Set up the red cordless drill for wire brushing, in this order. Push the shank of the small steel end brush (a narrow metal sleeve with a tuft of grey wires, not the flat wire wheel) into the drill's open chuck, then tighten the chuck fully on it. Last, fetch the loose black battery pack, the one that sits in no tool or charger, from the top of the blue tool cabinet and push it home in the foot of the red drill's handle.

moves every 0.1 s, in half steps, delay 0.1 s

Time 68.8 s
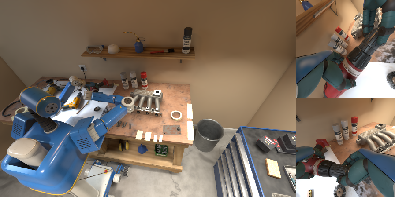C544 R365718492451571550584523550033t515521625i521570626m504568625e446690434 L348724518501599513417508444054t517487625i526419626m506416626e272727463

R496456505523486472500t501512498i500492498m500498499e490462506 L493444500509492495500
R496458505525486471500t501514497i500490498m500497499 L493446500509492495500
R496458505525486471500t501515497m500496499 L492446498509490495500
R497458507526486473500t501517496i499489497 L492444498509490495500
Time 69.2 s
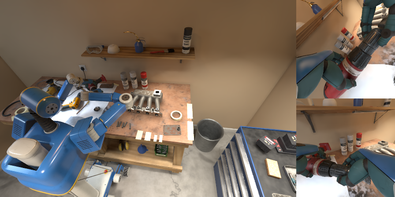C544 R365710494460571558580497560033t516521624i521570626m504568625e444683435 L347715519503598517421513440054t517487625i526419626m506416626e272724465

R498462504526486473500 L492446498509490495500
R498464504526486473500t501515497 L493450497509492495500
R498466504526488473500e499476498 L493452497509492495500t507444475i494540486m499523493
R498464504526488473500e502474496 L493450497509490495500
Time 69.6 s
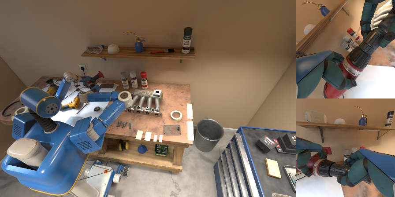C544 R365703496468567567571471564032t515522624i521570625m504568625e444678434 L345707520504597522426518435054t517487625i526419626m506416626e272720466

R498464504527486475500e500478493 L493450497509490495500
R497464502527486475500 L492450498509490495500i499539488
R497464502529488474500 L493452500509488495500
R498468501529488474500 L495454499509488495500
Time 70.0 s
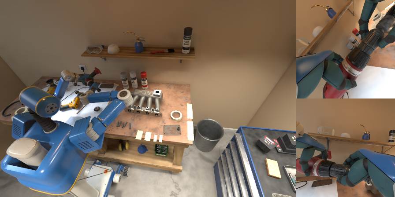C544 R365696498473559576558447562032t515522624i521571625m504569626e445674433 L343700521506596527431523432054t517488625i521419625m504418626e272717467

R498472501529490474500 L495458496507490496500
R497474499530490475500 L495458496507492496500
R497474499530490475500e503492493 L495460496507492496500
R497476499531490474500e503490493 L497462495507492496500
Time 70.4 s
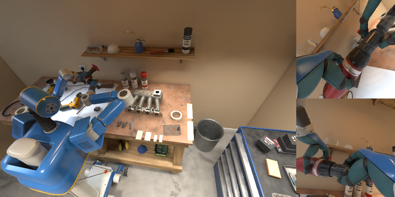C544 R365690500477548585542426553032t515522624i521571625m504569626e447672431 L342694522506595530435527429054t517488625i522419625m505418626e272714468

R497480499531492474500 L497466495505492497500
R499486498530492475500 L498472497503494498500
R498492497530494475500 L500478496503494498500
R500496496532496476500 L501480495
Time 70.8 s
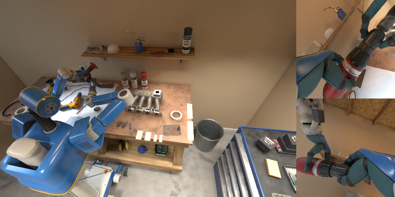C544 R365686501479533592524410537032t515522624i521571625m504569626e448672430 L342690522506594533438529427054t517488625i522419625m505418626e272712469

R499500494532498476500e497510507
R499502494530498475500
R496500493530498475500
R496502493531496474500
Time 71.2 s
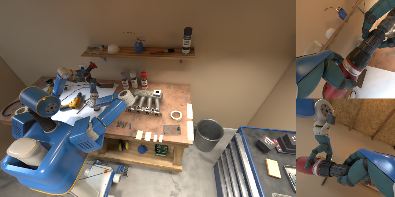C544 R365686501482515597507402517032t515522624i521571625m504569626e448674431 L342689522506594533439530427054t517488625i522419625m505418626e272712469

R497502495531496474500e496506505
R500502496531498474500
R500502496531498474500
R500502496530498475500
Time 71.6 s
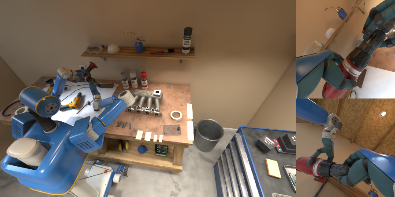C544 R365687501482497598489401495032t515522624i520571625m504569626e447675431 L342689522506594533439530427054t517488625i522420625m505418626e272712469

R500502496530498475500e494500506
R500500496531498474500 Lt506443475m501521494e507506500
R498500497531496474500
R501500497531496474500
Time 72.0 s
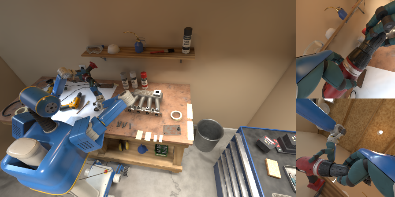C544 R365687501478479595471408474032t515522624i520571625m504569626e447675432 L342689522506594533439530427054t517488624i522420625m505418626e273712469

R501500497530498475500
R502500499531498474500e490494506
R501500497531498474500
R501498497530498475500
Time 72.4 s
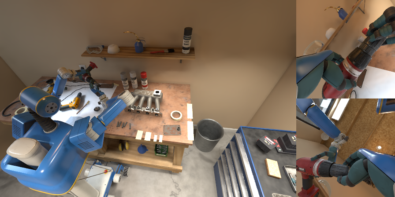C544 R365688501471464589457422454032t515522624i520571625m504568626e446674432 L342689522506594533439530427054t516488624i522420625m505418626e273713469

R502498499530498475500
R502498499531498474500
R502498499531498474500
R502496499531498474500e486490511
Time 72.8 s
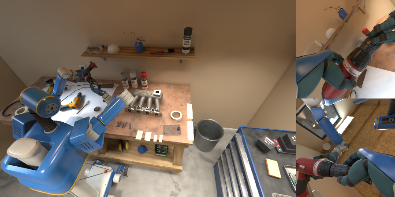C544 R365688501462452579445443439032t515522624i520571625m504568626e445673433 L342689522506594533439530427054t516488624i522420625m505418626e273712469

R502496499531498474500
R500496500531498474500
R500496500531498474500
R503496501530498475500
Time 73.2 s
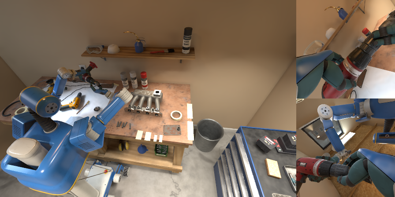C544 R365688502452443567438468428032t514522624i521570625m504568626e443670434 L342689523506594533439530426054t517488624i522419625m505418626e273712469

R504494500530498475500
R504494500531498477500t505514497i500491498m500496498e482484508
R502494499531498477500t505513498
R500494500531498474500t504512498
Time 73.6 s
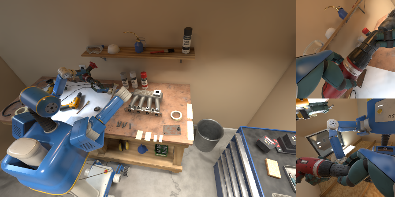C544 R366688502440440553436495423032t514522624i521570625m504568625e440667435 L342689523506594533439530426054t517488624i522419625m505418626e273712469

R500492500531498474500t502515497i500489498
R502492499528498476500t500518496i500487497m501496499
R500494496519498484500t499520495i500485496m501495498e498500501
Rt498520495i500484496
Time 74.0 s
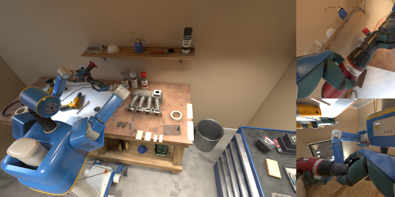C544 R366688502430441540439521424031t517523624i521571625m504566625e439664435 L342689523506594533439530426054t517488624i522419625m505418626e273712469

Rt499517496i500486497m500497499
Rt499516497i500487497
Rt499515497m500498500
R498494497507500496500t499513497i500488497m500499500
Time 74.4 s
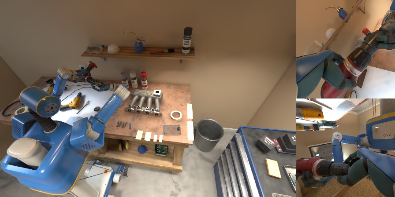C544 R366688502429442539439523424030t516523624i521571625m504566624e439665435 L342689523506594533439530426054t517488624i522419625m505418626e273712469

R501494497516500488500t499511498i500490498
R501494497522500482500t499508498i500492498m500501500
R501494497524500481500t499506499i500493499
R501492497519500484500t499504499i500494499
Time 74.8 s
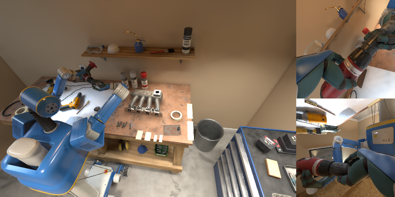C544 R366688502423445531443538427030t515523624i521571625m504566625e438662435 L342689523506594533439530426054t517488624i522419625m505418626e273712469

R500494496509500492500t500505499i500492499
Ri500494499m500499500
hold
Ri500495499
Rt501503500i500496499m500501500
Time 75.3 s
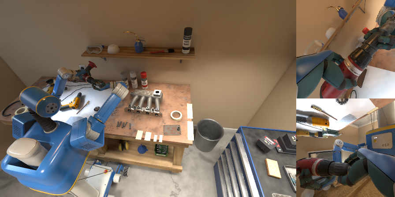C544 R366688502421446529445543429030t514523624i521569625m504566625e438661434 L342689523506594533440530426054t518487624i522419626m505418626e273712469

Ri500497499 Lt503443475
Rt502507499i500494499m501500500
Rt503524493i499484495m501494498
Rt506541482i499471489m500487495
Rt507548474i499464483m500485493
Ri498463482
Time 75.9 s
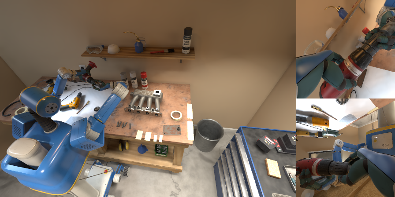C544 R366688502421446529445543429019t514530623i522569625m504558622e437661435 L342689523506594533440530426054t517487624i522419626m505418626e273712469

Rt510545475i498460480m501491497
R501500497501502497500t511542477m500493499 L498484492
R502500499508502490500t511536482i499466486m500497501
R503500498515502482500t510530486i499470488m500501501
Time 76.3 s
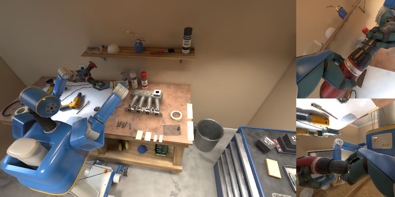C544 R366687502421445527445544429009t511535622i520567625m504551620e437661435 L342690523506594533440529426054t517487624i522419626m505418626e273713469

R503498498520500479500t509524490i500475491m500504502
R503498498520500479500t508518494i500479493m500506502
R502500499511502484500t506509498i499484495
R501500497t505503500i500489497m500505502
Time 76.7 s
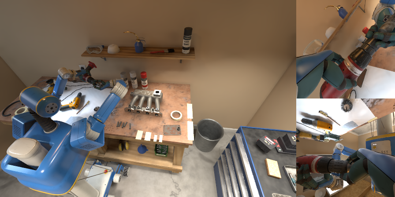C544 R366687502415450519451560436013t514533623i521566625m504556622e436658434 L342690523506594533440530426054t518487625i521419626m505418626e273713469

Rt504501500i500492498m500504502
Rt503501500i500494498m500504501
Rm500502501
Rt504505499i500493498
